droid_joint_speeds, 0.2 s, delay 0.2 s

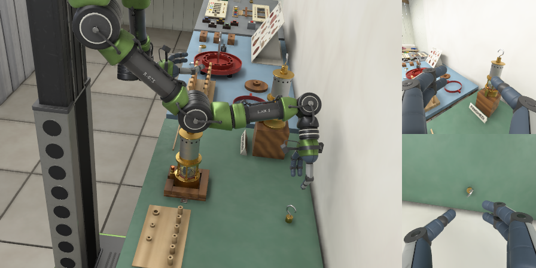R joints -10 40 61 -40 -96 -100, 702 -177 1039, 0 0 -100, -25 97 1, 45, tips 0 -32 146, 12 31 147, -12 31 147. L joints -85 -30 142 -91 -90 158, 306 155 1250, 70 72 0, 71 -70 1, 76, tips 0 47 145, 12 -46 147, -12 -46 147. Torso joints 759. Base. Camera 421 -1333 1901, -3 84 -54, 99 9 8

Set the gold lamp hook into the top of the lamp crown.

[0.00, 0.00, 0.00, 0.00, 0.01, 0.01, 0.64, 0.000, 0.000, 0.000, 0.000, 0.000, 0.000, 0.000, 0.000, 0.000, 0.00, 0.00, 0.00, 0.00, 0.00, 0.00, 0.40, 0.000, 0.000, 0.000, 0.000, 0.000, 0.000, 0.000, 0.000, 0.000, 0.000, 0.000, 0.000, 0.00]
